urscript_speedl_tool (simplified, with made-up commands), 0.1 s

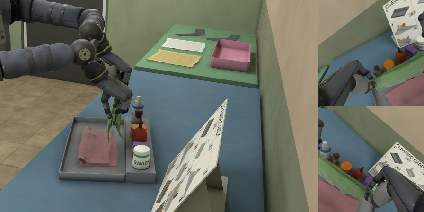R -77 508 1165, 0 100 9, 100 0 7, 2, tips 16 25 124, 19 41 122, 6 45 63, -10 43 56, -22 42 51. L -91 508 1367, 0 100 -9, -100 0 -7, 0, tips 16 -39 125, 16 -55 126, 7 -45 63, -10 -43 56, -22 -42 51. Base. Camera 669, 3 37 93, 100 -9 0

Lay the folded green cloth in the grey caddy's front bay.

right: speedl(in_tool([-0.058, 0.037, 0.098, 0.00, 0.00, 0.00]), a=5)
right: rq_move(255)
right: set_thumb([0.000, 0.000, 0.000])
right: set_index([0.000, 0.000, 0.000])
right: set_middle([0.000, 0.000, 0.000])
right: set_ring([0.000, 0.000, 0.000])
right: set_little([0.000, 0.000, 0.000])
left: speedl(in_tool([0.042, -0.031, 0.112, 0.01, 0.00, -0.05]), a=5)
left: rq_move(255)
left: set_thumb([0.000, 0.000, 0.000])
left: set_index([0.000, 0.000, 0.000])
left: set_middle([0.000, 0.000, 0.000])
left: set_ring([0.000, 0.000, 0.000])
left: set_little([0.000, 0.000, 0.000])
set_base([0.000, 0.000, 0.00])
